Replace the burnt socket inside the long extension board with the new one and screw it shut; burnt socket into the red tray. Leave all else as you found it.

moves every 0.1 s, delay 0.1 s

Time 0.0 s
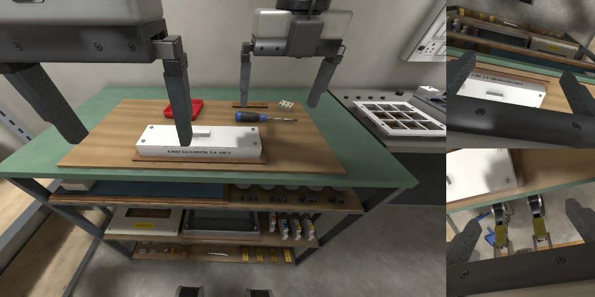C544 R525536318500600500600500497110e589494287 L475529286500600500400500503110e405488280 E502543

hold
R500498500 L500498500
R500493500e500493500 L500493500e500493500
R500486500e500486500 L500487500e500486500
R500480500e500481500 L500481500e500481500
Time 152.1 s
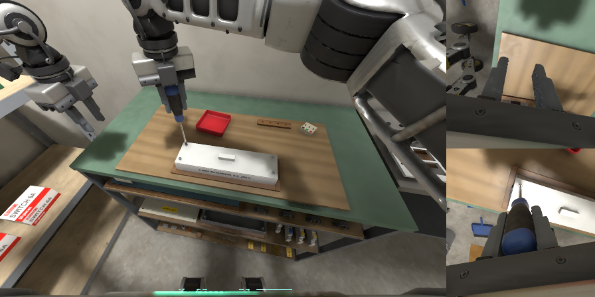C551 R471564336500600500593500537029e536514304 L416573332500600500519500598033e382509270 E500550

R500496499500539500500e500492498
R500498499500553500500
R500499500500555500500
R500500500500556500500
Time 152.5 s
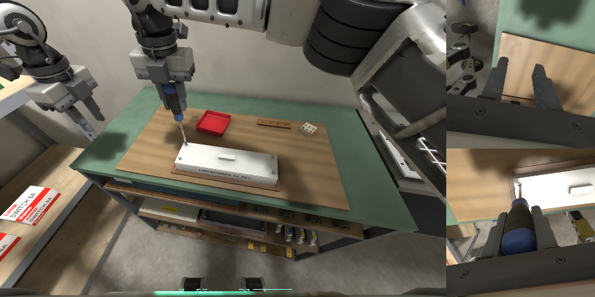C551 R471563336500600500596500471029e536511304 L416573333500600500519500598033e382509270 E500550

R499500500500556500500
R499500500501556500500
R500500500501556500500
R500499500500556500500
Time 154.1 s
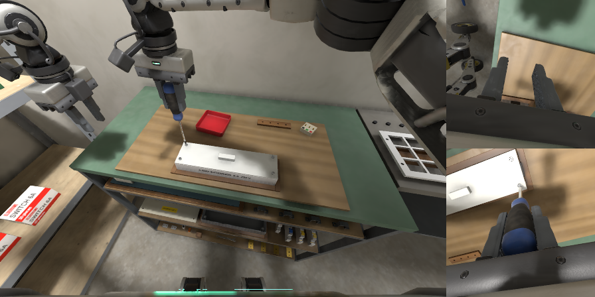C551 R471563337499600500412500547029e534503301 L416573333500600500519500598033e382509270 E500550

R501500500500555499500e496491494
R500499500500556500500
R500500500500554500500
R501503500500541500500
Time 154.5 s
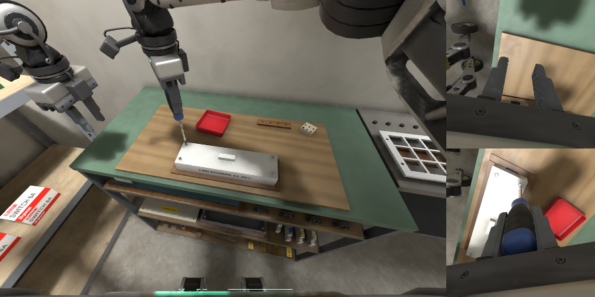C551 R471563337500600500473500596029e532500299 L416573333500600500519500598033e382509270 E500550

R501505500500522500500
R500504500500490500500
R499504500500460500500
R499503501500446500500
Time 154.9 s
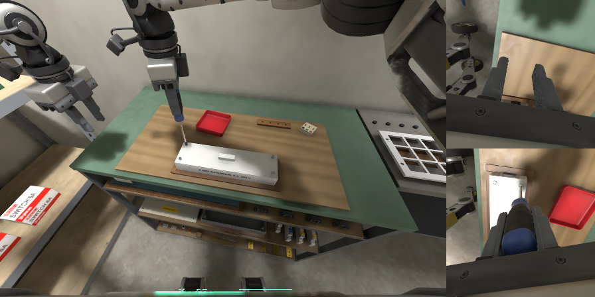C551 R471564337500600500466500594029e532501299 L416573333500600500519500598033e382509270 E500550

R500503500500444500500
R500503500500443500500
R499503500500443500500
R499503500500443500500
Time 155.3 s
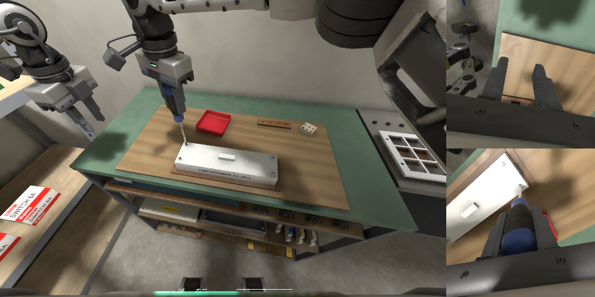C551 R471564337500600500408500539029e533504301 L416573333500600500519500598033e382509270 E500550

R500503500500443500500
R500503500500443500500
R500503500500443500500
R500503500499443500500
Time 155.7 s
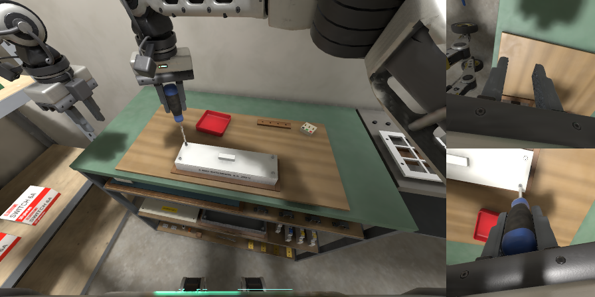C551 R471564336500600501409501458029e534506302 L416573333500600500519500598033e382509270 E500550

R500503500499443500500
R500503500500443500500
R501503500500443501500
R501503500499443500500e503503501
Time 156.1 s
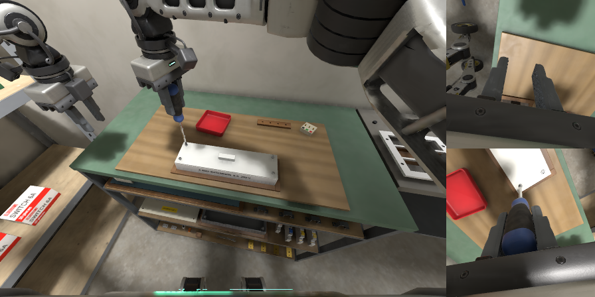C551 R471564336500600501470501405029e535509303 L416573333500600500519500598033e382509270 E500550

R500503500499443500500
R500503500500443500500
R500503500500443500500
R500503500500443500500
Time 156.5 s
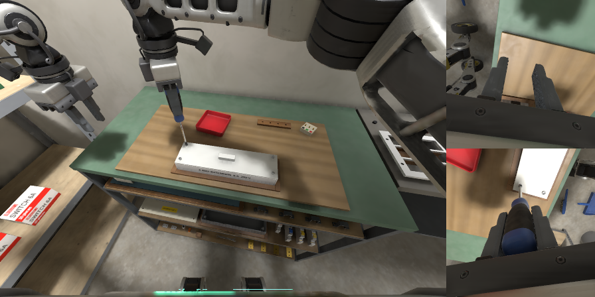C551 R471564336500600500550500413029e536510304 L416573333500600500519500598033e382509270 E500550

R500503501500443500500
R500503501499443500500
R500503501499443500500
R500503500500443500500
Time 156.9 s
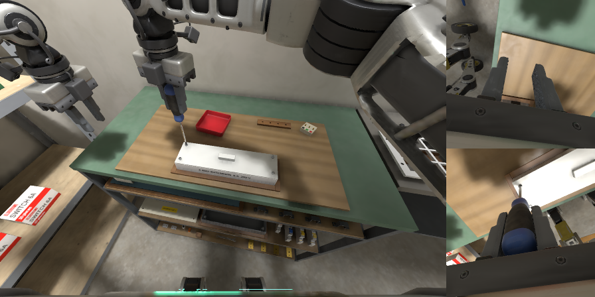C551 R471564336500600500598500478029e536512304 L416573333500600500519500598033e382509270 E500550

R500503500500446500500
R500503501500466500500
R500503501500487500500
hold
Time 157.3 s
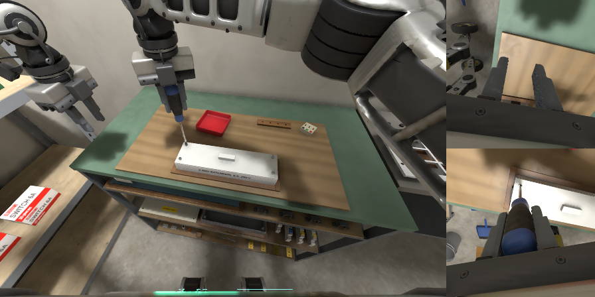C551 R471564337500600500596500528029e536513305 L416573333500600500519500598033e382509270 E500550

R500503500500499500500
R500502500500498500500
R500500500500491500500
R500497500500489500500
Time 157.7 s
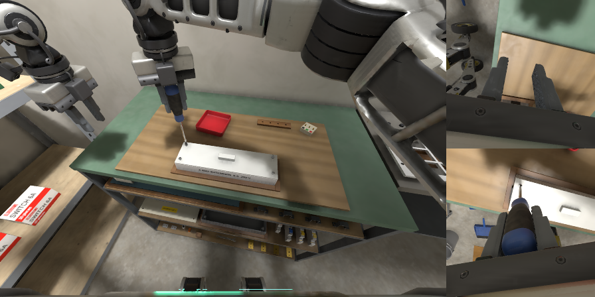C551 R471564336500600500594500534029e536513305 L416573333500600500519500598033e382509270 E500550

R500496500500512500500
R500496500500539500500
R500499499500553500500
R500500500500556500500
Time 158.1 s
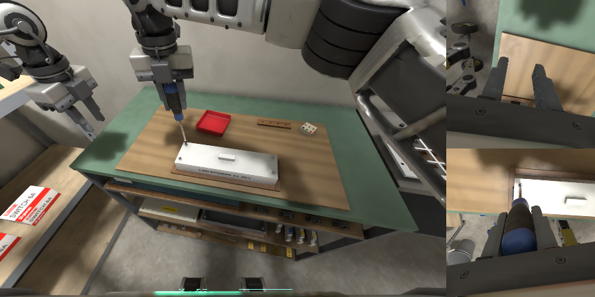C551 R471563336500600500600500491029e536512304 L416573333500600500519500598033e382509270 E500550

R500499500500556500500
R499499500500555501500e500492498
R499500500501555500500
R500500499500556500500
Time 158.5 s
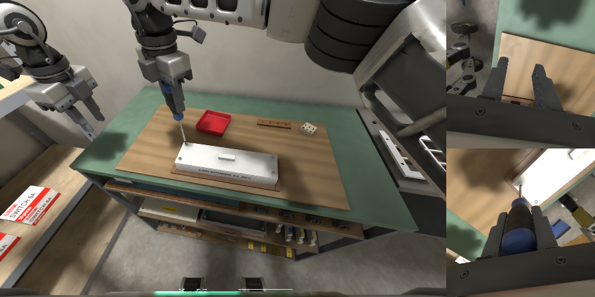C551 R471563336500600500561500420029e535510303 L416573333500600500519500598033e382509270 E500550

R499500499500556500500
R500500500500556500500
R499500500500556500500
R500499501500556500500
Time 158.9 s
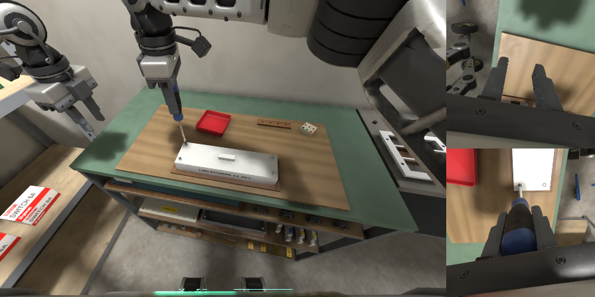C551 R471563336500600500482500402029e535508303 L416573333500600500519500598033e382509270 E500550

R500499501500556500500
R500500501501556500500
R500500500500555500500
R500499500500555500500
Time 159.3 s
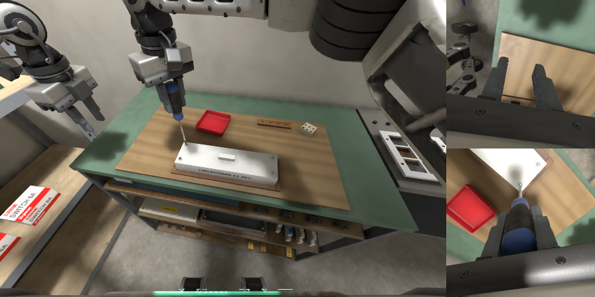C551 R471563336500600500415500447029e534506302 L416573333500600500519500598033e382509270 E500550

R500500500500556500500
R500500500500556500500
R500500500500556500500e497491496
R500499501500556500500
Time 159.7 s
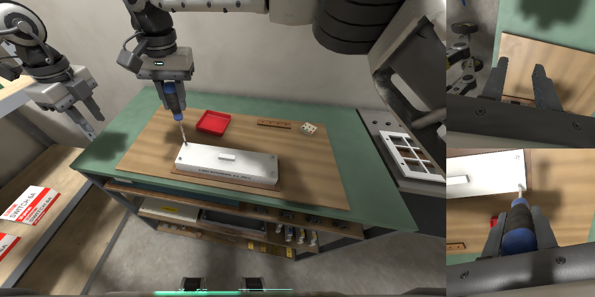C551 R471563336500600500404500527029e534503301 L416573333500600500519500598033e382509270 E500550

R500499500500556500500
R500500500500556500500
R501500500500556500500
R501500500500553500500
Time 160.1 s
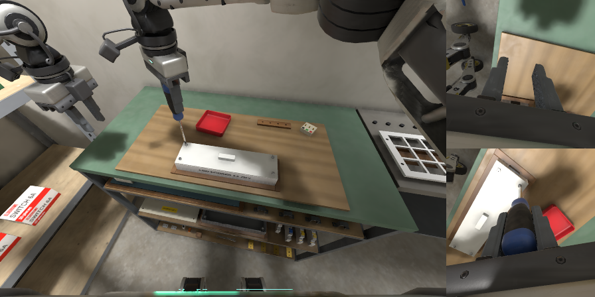C551 R471563337500600500455500590029e533501299 L416574333500600500519500598033e382509270 E500550

R500503500500540500500
R500506500500522500500
R500504500500490500500
R500504500500461500500
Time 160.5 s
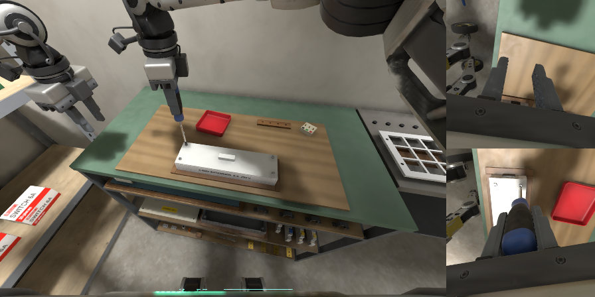C551 R471564337500600500483500599029e532500299 L416573333500600500519500598033e382509270 E500550

R500504501500446500500
R500503501500443500500
R499503500500443500500
R499503500500443500500
